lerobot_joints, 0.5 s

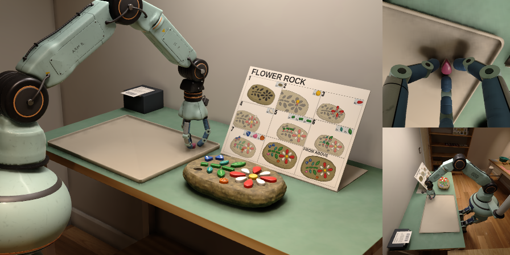R joints 8 44 84 2 43 96, 549 -82 24, 0 0 -100, -27 -96 0, 26, tips 0 -20 147, 18 11 147, -18 11 147. Torso joints 260. Base. Camera -817 -1281 753, 70 62 -35, 66 -75 0
{"j1.pos": 8.2, "j2.pos": 44.0, "j3.pos": 84.1, "j4.pos": 2.2, "j5.pos": 43.5, "j6.pos": 95.8, "grip.pos": 18, "thumb_x.pos": 0.0, "thumb_y.pos": -20.4, "thumb_z.pos": 147.1, "index_x.pos": 18.2, "index_y.pos": 10.5, "index_z.pos": 147.1, "middle_x.pos": -18.1, "middle_y.pos": 10.6, "middle_z.pos": 146.6, "t1.pos": 259.6, "forward.pos": 0.0, "left.pos": 0.0, "turn_left.pos": 0.0}

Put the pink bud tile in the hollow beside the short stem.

{"j1.pos": 8.2, "j2.pos": 44.1, "j3.pos": 84.2, "j4.pos": 2.2, "j5.pos": 43.3, "j6.pos": 95.7, "grip.pos": 10, "thumb_x.pos": 0.0, "thumb_y.pos": -14.4, "thumb_z.pos": 146.1, "index_x.pos": 13.2, "index_y.pos": 7.5, "index_z.pos": 146.1, "middle_x.pos": -14.1, "middle_y.pos": 7.6, "middle_z.pos": 146.6, "t1.pos": 259.7, "forward.pos": 0.0, "left.pos": -0.2, "turn_left.pos": 0.0}
